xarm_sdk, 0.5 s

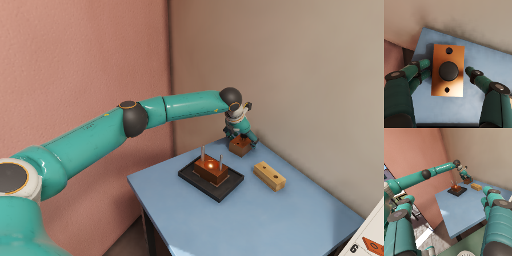R 392 -169 273, 35 93 -9, 90 -36 -26, 126, tips 0 -75 146, 12 74 147, -12 74 147. L 776 339 39, 44 10 -89, 22 -98 0, 67, tips 0 42 145, 12 -42 147, -12 -42 147. Base. Camera 161 -228 656, 47 68 -57, 82 -57 0
right.set_servo_cartesian([391.7, -168.6, 272.5, -109.3, -74.2, -2.0])
right.set_gripper_position(850)
right.move_thumb(0.0, -74.9, 145.6)
right.move_index(11.5, 73.6, 146.7)
right.move_middle(-11.5, 73.6, 146.7)
left.set_servo_cartesian([775.9, 339.4, 39.1, 179.9, -26.8, 12.5])
left.set_gripper_position(451)
left.move_thumb(0.0, 42.2, 145.3)
left.move_index(11.5, -41.7, 146.7)
left.move_middle(-11.5, -41.9, 146.6)
base.move(0.0, 0.0, 0.0)

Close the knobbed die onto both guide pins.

right.set_servo_cartesian([391.8, -168.7, 272.6, -109.3, -74.3, -2.0])
left.set_servo_cartesian([775.6, 338.9, 34.0, 179.9, -26.8, 12.5])
left.set_gripper_position(388)
left.move_thumb(0.0, 37.2, 145.3)
left.move_index(11.5, -36.6, 146.7)
left.move_middle(-11.5, -36.8, 146.6)
base.move(0.1, 0.0, 0.0)
